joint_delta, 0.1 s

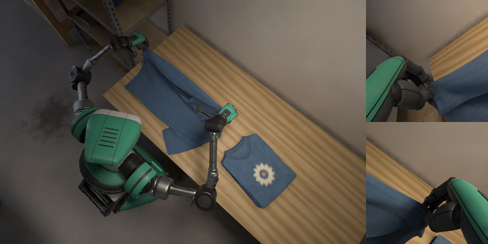R joints 125 66 -75 105 71 -75 39, 632 -285 1012, 26 0 -97, 97 0 26, 0, tips 16 45 122, 20 59 126, 3 58 126, -12 51 121, -28 53 109. L joints 102 63 -46 102 65 -84 31, 632 315 1013, 24 -1 -97, -97 -1 -24, 0, tips 16 -44 122, 22 -60 126, 3 -57 126, -13 -50 122, -27 -52 109. Torso joints 89. Base. Camera 189 -385 2077, 23 21 -95, 67 -74 0

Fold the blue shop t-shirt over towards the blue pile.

R475482490470482529495501t505536477i500474487m501486493l500500500 L485480488467482523489500t505462476i498528487m502514493r500500500l500500500 B500500500
